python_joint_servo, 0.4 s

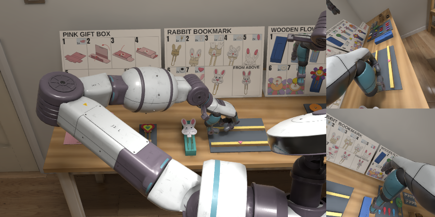R joints 137 38 -75 115 71 -97 73, 705 -51 293, 0 0 -100, 100 0 0, 119, tips 21 -14 152, 30 130 154, 6 130 155. L joints -18 115 44 129 97 -35 -4, 589 188 54, 0 1 -100, -50 86 1, 7, tips 24 -39 133, 26 -78 136, 9 -55 93. Torso joints 289. Base. Camera -373 231 1049, 72 13 -68, 17 -99 -1
right.servo_j([2.390, 0.669, -1.304, 2.006, 1.244, -1.695, 1.269])
right.gripper.move(0.119)
right.move_thumb(0.021, -0.014, 0.152)
right.move_index(0.030, 0.130, 0.154)
right.move_middle(0.006, 0.130, 0.155)
left.servo_j([-0.307, 2.013, 0.777, 2.253, 1.692, -0.619, -0.065])
left.gripper.move(0.007)
left.move_thumb(0.024, -0.039, 0.133)
left.move_index(0.026, -0.078, 0.136)
left.move_middle(0.009, -0.055, 0.093)
torso.move(0.289)
base.move(0.000, 0.000, 0.000)

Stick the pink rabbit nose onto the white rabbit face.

right.servo_j([2.389, 0.669, -1.305, 2.008, 1.243, -1.695, 1.271])
left.servo_j([-0.457, 2.170, 0.890, 2.202, 1.854, -0.571, -0.318])
left.move_index(0.026, -0.079, 0.136)
left.move_middle(0.009, -0.055, 0.092)
torso.move(0.290)
